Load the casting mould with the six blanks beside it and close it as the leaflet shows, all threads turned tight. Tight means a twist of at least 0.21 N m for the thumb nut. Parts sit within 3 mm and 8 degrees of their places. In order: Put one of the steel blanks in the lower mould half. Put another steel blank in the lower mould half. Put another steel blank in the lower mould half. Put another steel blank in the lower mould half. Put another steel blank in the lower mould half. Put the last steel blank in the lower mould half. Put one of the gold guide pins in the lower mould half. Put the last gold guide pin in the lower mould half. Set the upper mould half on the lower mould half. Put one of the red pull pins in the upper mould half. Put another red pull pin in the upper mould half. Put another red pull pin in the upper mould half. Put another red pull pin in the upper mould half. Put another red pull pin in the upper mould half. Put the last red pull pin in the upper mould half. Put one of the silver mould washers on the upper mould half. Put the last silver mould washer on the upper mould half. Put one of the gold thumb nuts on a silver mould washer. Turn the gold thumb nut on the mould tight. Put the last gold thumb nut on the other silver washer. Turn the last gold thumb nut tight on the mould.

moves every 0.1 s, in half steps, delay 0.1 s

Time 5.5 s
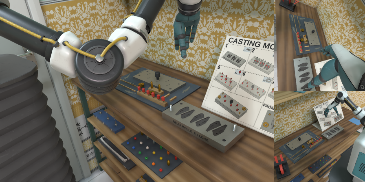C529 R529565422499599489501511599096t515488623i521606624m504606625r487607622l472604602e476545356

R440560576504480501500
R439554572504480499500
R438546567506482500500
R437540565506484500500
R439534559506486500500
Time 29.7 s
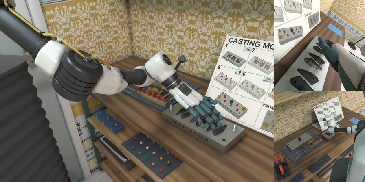C529 R541621410515598510570496429027t560602574i527641600m504646609r483637605l459617591e460553368

Rt479480516i501474517m501407456r506404467l516424494
Rt480484511m500448442r505434443l515431461
Rt486493502r502480450l517469452
Rt495497500i500496502l505497473
Rt499498501m500500494l499500491
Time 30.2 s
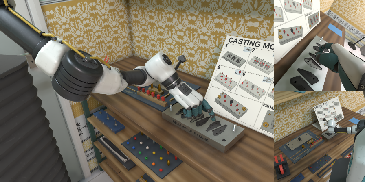C529 R541621410515598510570496429000t536581595i528612620m505540574r490536572l478538572e460553368

R499492502t500497501m500501495r500500498l500500497
R495474506500496500500t500498500
R486456515500490500500r500500499
R468454536496478499500
R449460557493468500500
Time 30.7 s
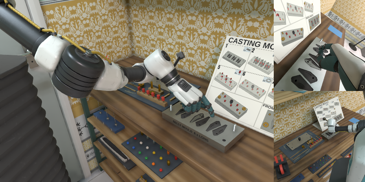C529 R540617412515598510572496431000t533578594i528610622m505540564r490537559l478537554e462548365

R439472571492458501500t499500500
R432484579492452501500
R429494584492450501500
R430496585492450501500
R429498584492450501500
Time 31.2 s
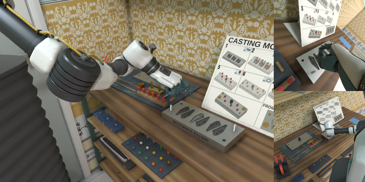C529 R524611431511599508593493465000t532578594i528610622m505540564r490537559l478538554e458552364

R429498584492450501500
R428498586493448502500
R428498586494448501500
R428498586494448501500
R429498587495448504500
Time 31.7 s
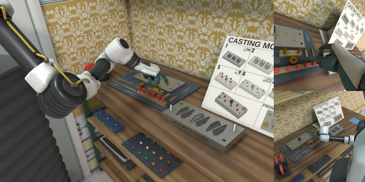C529 R504611453507600505599493512000t532578594i528610622m505540564r490537559l478538554e444570374

R430498583495448504500
R429498584495448504500
R429496584495448504500
R430500583496448502500
R437514573498454503500
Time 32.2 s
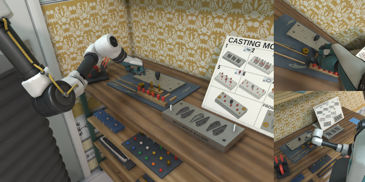C529 R485611476502600501582498558000t532578594i528610622m505540564r490537559l478538554e429580391

R449530561498462503500
R468538536499476502500
R488536513
R497522500
hold
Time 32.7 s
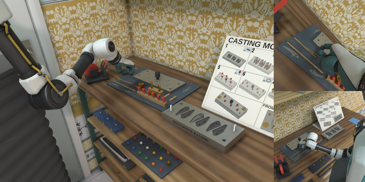C529 R474619490500600500562500578000t532578594i528610622m505540564r490537559l478538554e421583402

hold
hold
R497514500
R496530499
R497534498
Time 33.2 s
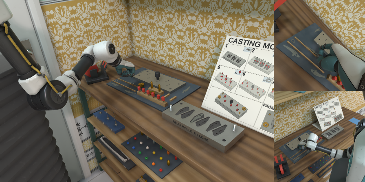C529 R474621490500600500562500578000t532578594i528610622m505540564r490537559l478538554e420583401

R498528499
R497514500
R497502500
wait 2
R499498502
R499502502
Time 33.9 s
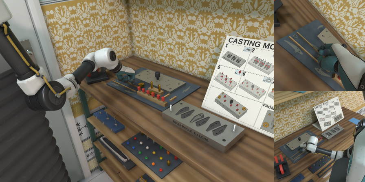C529 R474628489500600500562500578000t532578594i528610622m505540564r490537559l478538554e419583401

R497504500
R498504499
R498504499
R498504499
R497504500
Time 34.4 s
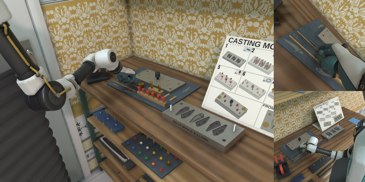C529 R474629489500600500562500578000t532578594i528610621m505540564r490537559l478538554e419583401

R497506500
R497496500
hold
Ri501498500
hold
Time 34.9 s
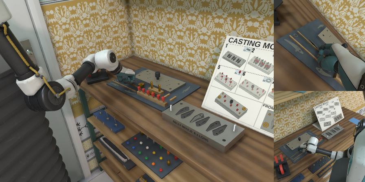C529 R474629489500600500563500578000t532578594i528611621m505540564r490537559l478538554e418583401

hold
Ri501498501
Ri500497501
hold
R500500503i500498501
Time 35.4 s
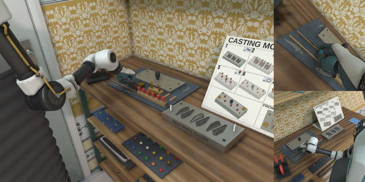C529 R474629489500600500563500578000t532578594i529610621m505540564r490537559l478538554e418583401

R501502508i500497501
R500502517
R495502524i501499501
R493500525i501500501
R492498527
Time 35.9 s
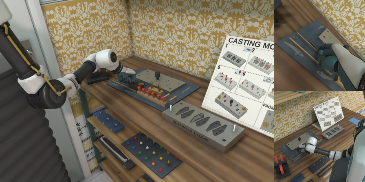C529 R474630493500600500563500578000t532578594i528608622m505540564r490537559l478538554e418583405

R492498527
R492498527i501500500
R493500525i500501500
R492500527
R493498525i500501499
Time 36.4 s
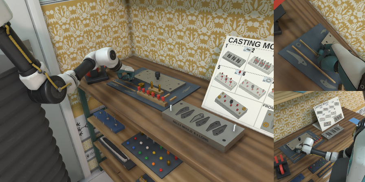C529 R473630499500600500563500578000t532578594i529608622m505540564r490537559l478538554e416582412

R493498525i501501499
R492498527
R492498527i501500500
R495498524
R494498521
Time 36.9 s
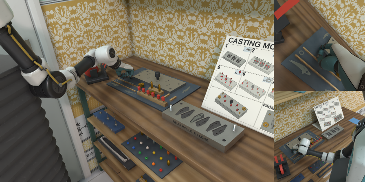C529 R471630506500600500562500578000t532578594i529610621m505540564r490537559l478538554e415581419

R495498514
hold
hold
hold
R498482499
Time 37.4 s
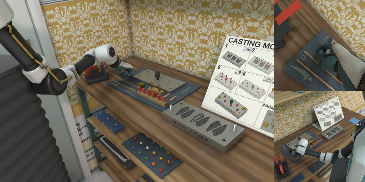C529 R470630510500600500562500578000t532578594i529610621m505540564r490537559l478538554e415580422

R498466499i500500499
R498448499i499500500
R498442499
R497450500
R497464500
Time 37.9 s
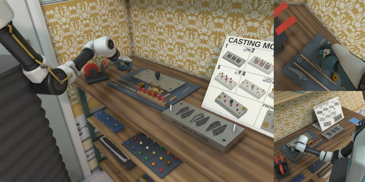C529 R470620510500600500562500578000t532578594i529610621m505540564r490537559l478538554e415580422

R498480499
R498492499
hold
hold
R500496483
R502496464
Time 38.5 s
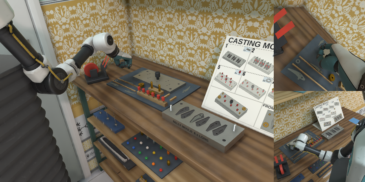C529 R470617510500600500562500578000t532578594i529610621m505540564r490537559l478538554e415580422

R505498444
R509498429
R510500424
R508502433
R503512460
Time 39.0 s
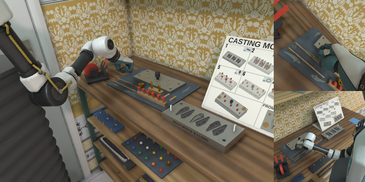C529 R473617493500600500562500578000t532578594i529610621m505540564r490537559l478538554e419583407

R501520486
R498514499
R499504502
hold
hold
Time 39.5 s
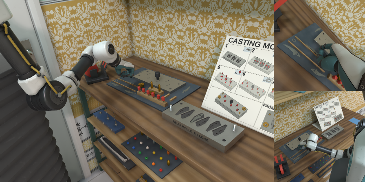C529 R473620489500600500562500578000t532578594i529610621m505540564r490537559l478538554e420583401

hold
hold
R497512500
R497528500
R498534499
R498528499
